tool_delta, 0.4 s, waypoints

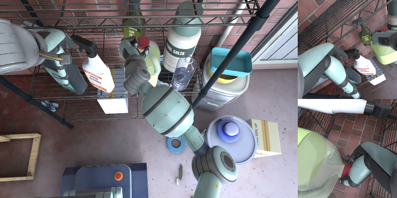R -11 538 445, 50 41 77, -84 -1 55, 27, tips 14 17 124, 15 74 125, 6 45 63, -10 43 56. L -203 416 278, 0 100 0, 6 0 -100, 96, tips 15 12 123, 21 -106 124, 4 -106 125, -13 -107 122. Camera 793, 3 92 39, 100 -4 0

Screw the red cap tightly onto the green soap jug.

R502501501517500507485t505543484i507458482m500500500r500500500 L500500500
